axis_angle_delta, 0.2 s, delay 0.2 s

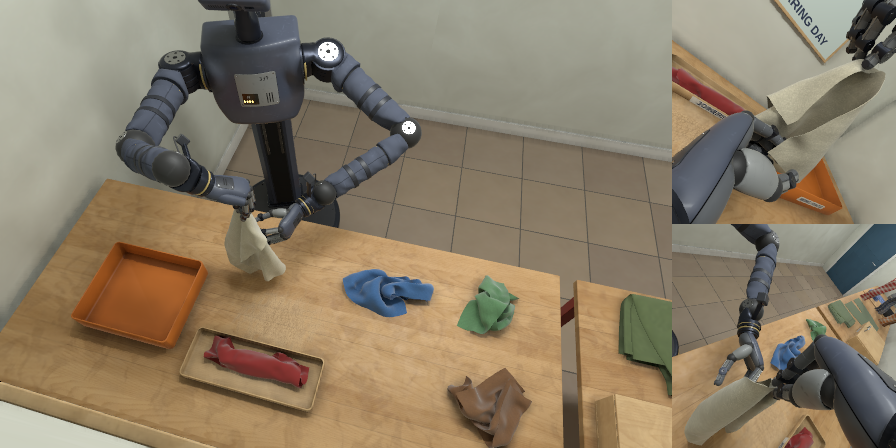R 579 -44 364, 0 -1 -100, -13 99 -1, 0, tips 13 41 126, 21 53 126, 4 47 125, -13 47 121, -27 49 110. L 533 -35 204, -10 -99 -12, -99 10 0, 15, tips 15 -31 124, 21 -62 125, 4 -61 125, -12 -63 121, -28 -64 109. Base. Camera 1193 130 1219, -53 5 -85, 11 99 -1

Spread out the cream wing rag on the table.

right position: 0.0 0.0 0.0; thumb: 0.3 2.0 -0.7; index: -0.1 -1.3 -0.5; middle: 0.0 -0.2 -0.1; ring: 0.0 0.1 0.1
left position: 0.5 0.3 0.0; gripper: 0.3; thumb: 0.0 -0.4 0.0; index: 0.0 0.8 0.0; middle: 0.0 0.8 0.0; ring: 0.0 0.8 0.0; little: 0.0 0.8 0.0
